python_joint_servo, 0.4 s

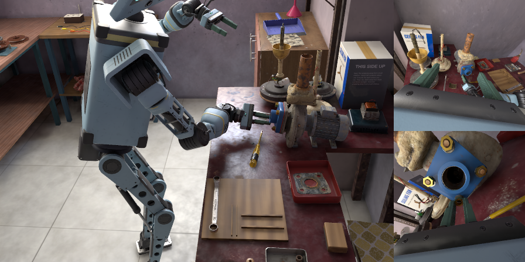R joints 46 1 -60 67 -57 -75 -48, 590 -72 825, 91 -37 -16, -39 -71 -59, 18. L joints 65 55 -28 130 -110 58 14, 491 167 1180, 64 -67 -39, -72 -69 0, 90. Torso joints 472. Base. Camera -50 -1456 1773, 18 82 -55, 97 -25 -6
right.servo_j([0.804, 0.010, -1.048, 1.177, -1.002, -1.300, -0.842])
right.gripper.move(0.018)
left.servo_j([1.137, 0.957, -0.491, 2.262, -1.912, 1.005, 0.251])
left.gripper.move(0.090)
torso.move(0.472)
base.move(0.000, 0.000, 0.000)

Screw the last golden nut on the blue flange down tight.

right.servo_j([0.747, -0.030, -0.934, 1.175, -1.105, -1.246, -0.014])
right.gripper.move(0.014)
left.servo_j([1.140, 0.955, -0.492, 2.263, -1.914, 1.007, 0.253])
